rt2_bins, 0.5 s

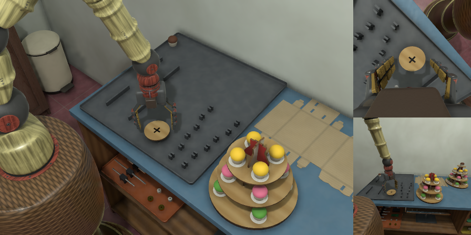R 426 -117 862, 0 0 -100, -71 70 0, 106. Base. Camera -144 -846 1899, 45 50 -74, 68 -73 -7

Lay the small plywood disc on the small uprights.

0 128 128 123 128 128 128 50 128 128 128
